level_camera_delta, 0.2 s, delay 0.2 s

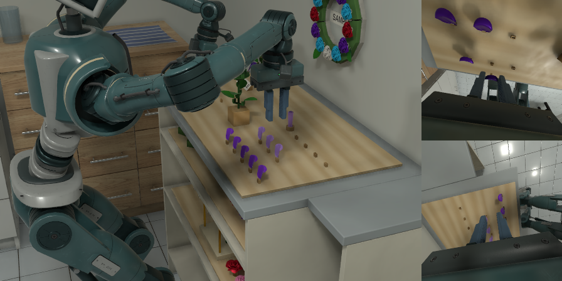R 141 532 1185, 1 100 1, -95 1 -33, 23. L -54 618 1679, -26 96 -8, 29 0 -96, 29. Base. Camera 713, -1 45 89, 100 2 0

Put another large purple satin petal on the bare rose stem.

R500500500 L528415458500548498497 B500500500
